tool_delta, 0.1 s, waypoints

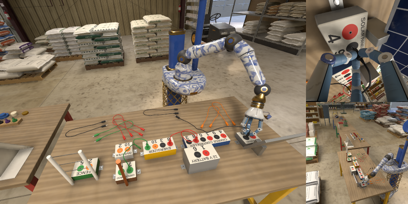R 508 640 524, -28 82 -49, -38 -57 -73, 7, tips 0 -9 144, 12 5 145, -12 4 145. Base. Camera 714, -3 60 80, 100 6 0

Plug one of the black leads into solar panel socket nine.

R500498503500500500493t500501499i490497496m510497496 B500500500
